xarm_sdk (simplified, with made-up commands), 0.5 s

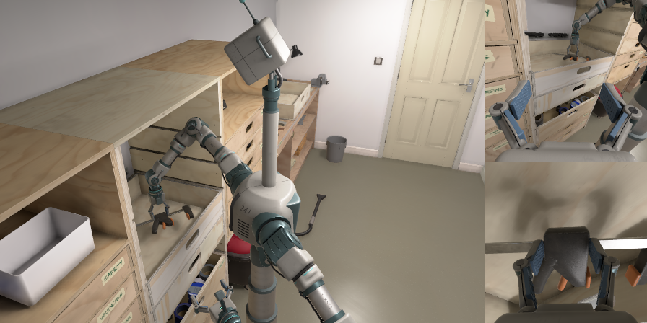R 366 -514 96, -2 5 -100, -97 -22 1, 65. L 268 197 285, 24 -97 -3, -97 -24 9, 96. Base. Camera 398 1027 1216, -26 -84 -48, -95 30 -1
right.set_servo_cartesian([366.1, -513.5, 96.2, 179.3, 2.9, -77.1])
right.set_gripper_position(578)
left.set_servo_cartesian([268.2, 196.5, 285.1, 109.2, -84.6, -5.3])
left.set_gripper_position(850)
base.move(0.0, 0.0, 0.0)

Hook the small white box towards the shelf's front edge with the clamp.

right.set_servo_cartesian([373.4, -442.1, 160.2, 177.8, 8.6, -63.0])
right.set_gripper_position(490)
left.set_servo_cartesian([267.8, 197.2, 285.1, 108.6, -84.6, -4.7])
base.move(0.0, -0.1, 0.0)
